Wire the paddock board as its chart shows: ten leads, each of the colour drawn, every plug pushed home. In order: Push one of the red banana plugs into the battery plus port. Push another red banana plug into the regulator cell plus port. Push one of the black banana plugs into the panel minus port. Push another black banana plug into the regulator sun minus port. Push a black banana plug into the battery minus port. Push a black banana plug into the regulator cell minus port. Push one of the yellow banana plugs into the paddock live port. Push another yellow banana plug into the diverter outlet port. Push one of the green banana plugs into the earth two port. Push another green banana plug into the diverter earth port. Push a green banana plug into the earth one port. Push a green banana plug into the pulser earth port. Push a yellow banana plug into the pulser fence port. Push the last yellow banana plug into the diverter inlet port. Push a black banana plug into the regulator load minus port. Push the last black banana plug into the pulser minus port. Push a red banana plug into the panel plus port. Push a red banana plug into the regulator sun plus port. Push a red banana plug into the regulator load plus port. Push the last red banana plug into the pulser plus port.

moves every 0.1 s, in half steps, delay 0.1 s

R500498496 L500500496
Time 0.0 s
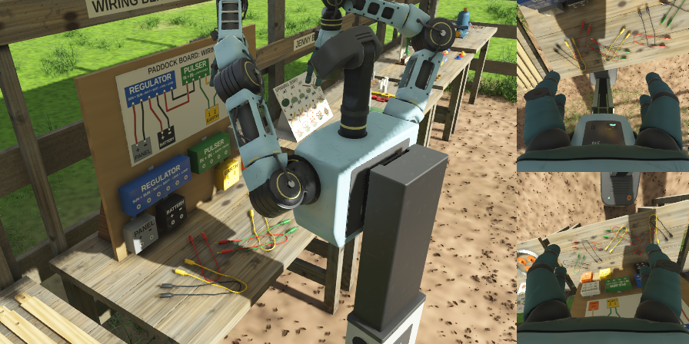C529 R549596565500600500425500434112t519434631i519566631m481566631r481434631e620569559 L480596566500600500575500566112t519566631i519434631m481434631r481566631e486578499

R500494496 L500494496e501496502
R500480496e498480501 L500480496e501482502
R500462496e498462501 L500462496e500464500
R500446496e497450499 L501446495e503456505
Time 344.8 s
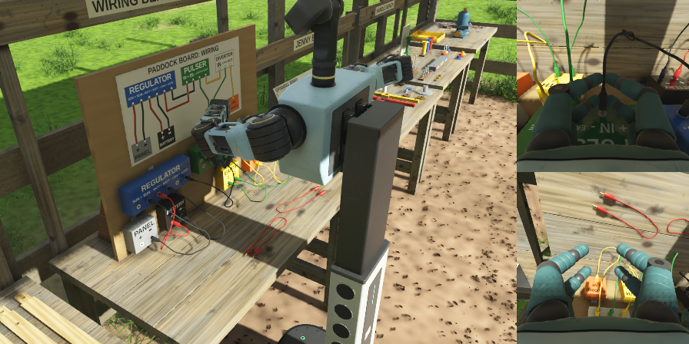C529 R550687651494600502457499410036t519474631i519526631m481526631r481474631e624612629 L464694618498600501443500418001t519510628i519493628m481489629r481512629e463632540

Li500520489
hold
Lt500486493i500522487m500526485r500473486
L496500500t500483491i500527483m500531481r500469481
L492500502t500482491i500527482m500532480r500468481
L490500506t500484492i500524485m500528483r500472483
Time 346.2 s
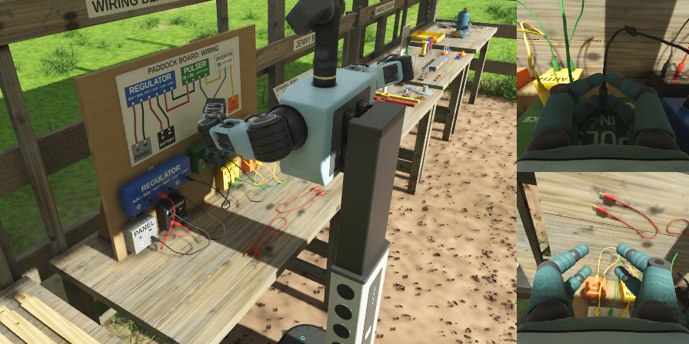C529 R550687651494600502457499410036t519474631i519526631m481526631r481474631e623612629 L459694621498600501442500418000t519510629i519495628m481488630r481513631e467629544

L493502500i500502500m500508497r500491497
Lt500498499i500503499m500509496r500490496
Lm500509497
L499500498t500499500i500501500m500507498r500492497
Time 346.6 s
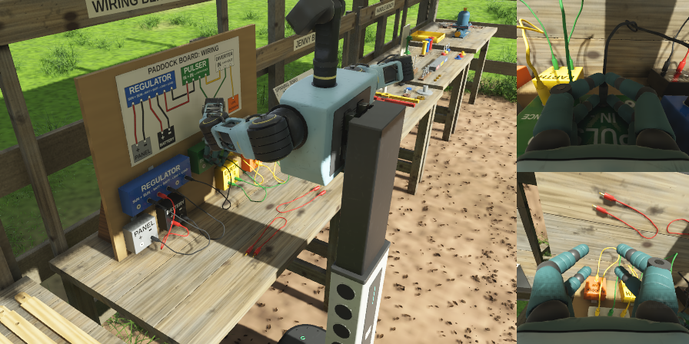C529 R550687651494600502457499410036t519474631i519526631m481526631r481474631e623612629 L459694621498600501442500418000t519509629i519495628m481489630r481513630e468629545

hold
hold
hold
Li500502499m500508497
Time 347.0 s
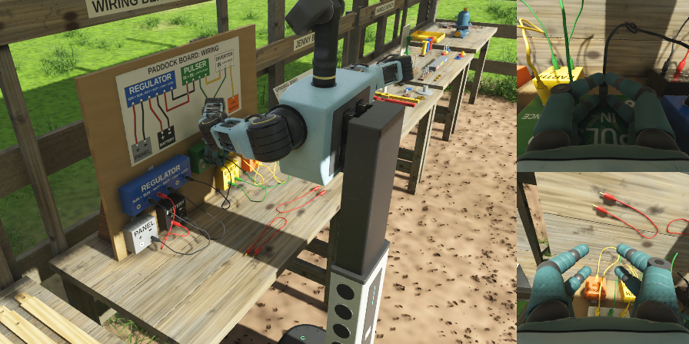C529 R550687651494600502457499410036t519474631i519526631m481526631r481474631e623612629 L459694621498600501443500418000t519509629i519495629m481488630r481513630e468629545

hold
hold
L503502493i500501500
L510502489t500501501i500498501m500504499r500495499
L512502486t500505501i500493502m500499500r500499500
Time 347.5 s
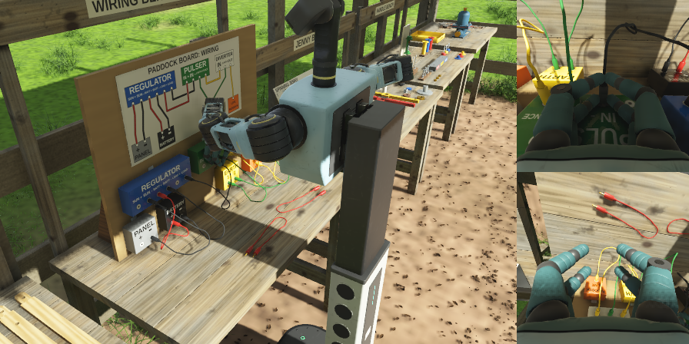C529 R550687651494600502457499410036t519474631i519526631m481526631r481474631e624612629 L459694621498600501443500418000t519509629i519495629m481488630r481513631e467630544

L516504484499502498500t500506501i500490502m500496500r500502500
L517504485t500505501i500490502r500502500
L515504486501502497500t500497501i500502501m500499500r500501500
Lt500496500i500503500m500499500
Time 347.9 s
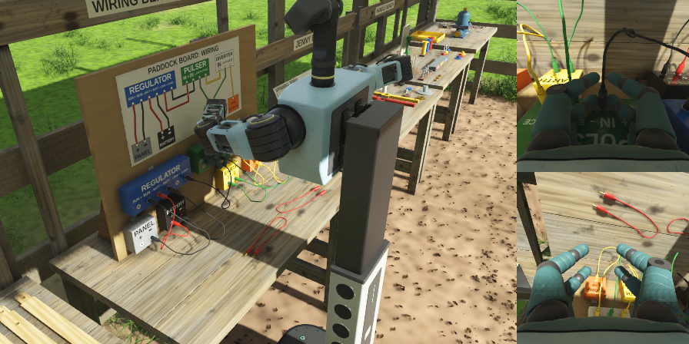C529 R550687651494600502457499410036t519474631i519526631m481526631r481474631e624612628 L462695619498600501442500419012t519514631i519486631m481485631r481515631e465631542

Lt500495500i500504500
Lt500495500i500505500
L501500497
Lt500495500i500504500
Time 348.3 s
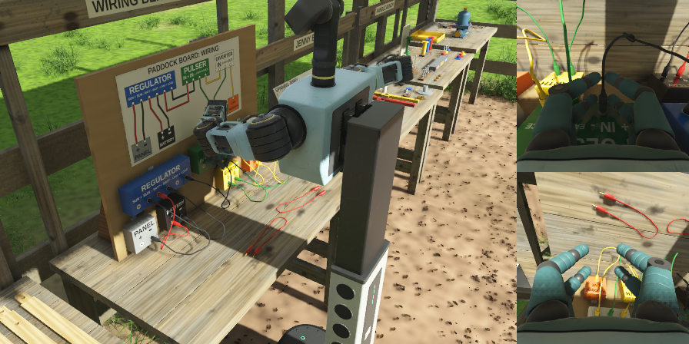C529 R549687652494600502457499410036t519474631i519526631m481526631r481474631e624612629 L462695619499600501442500419002t519509631i519491631m481484631r481515631e464632541

Lt500494500i500506500
Lt500493499
Lt500492496i500511495m500508497r500492497
Lt500479488i500529482m500527487r500473487
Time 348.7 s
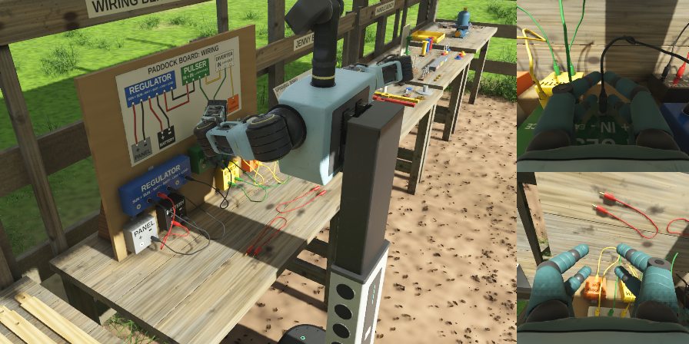C529 R550687651494600502457499410036t519474631i519526631m481526631r481474631e624612629 L462695619499600501442500419001t519508633i519491633m481486630r481514631e464632541

Lt500469478i500542466m500539473r500460472
Lt500466475i500545460m500541469r500457467
Lr500458467
Lt500469477
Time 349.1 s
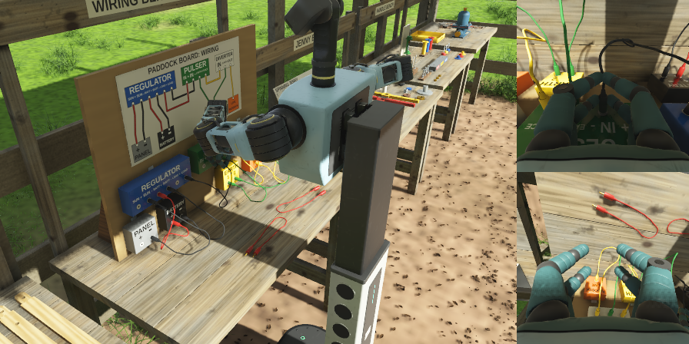C529 R549687651494600502457499410036t519474631i519526631m481526631r481474631e624612629 L462695619499600501442500419000t518505631i519493631m481489629r481512630e464632541

Li500543462
L501498495
L501498495500502500500
hold
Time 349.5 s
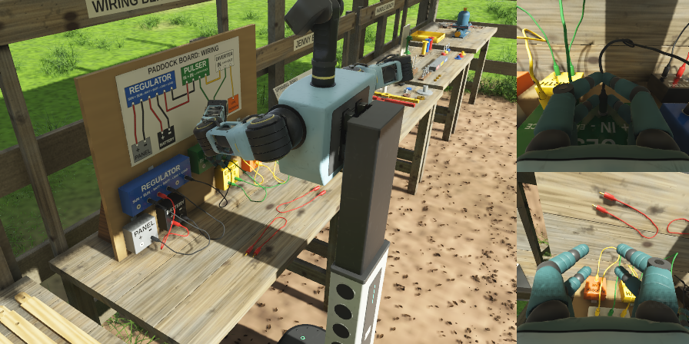C529 R549687652494600502457499410036t519474631i519526631m481526631r481474631e624612629 L462695619499600501441500419000t518505631i519493631m481489629r481512630e464632541

L502498496
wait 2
L501498497
L497498499
L492498502
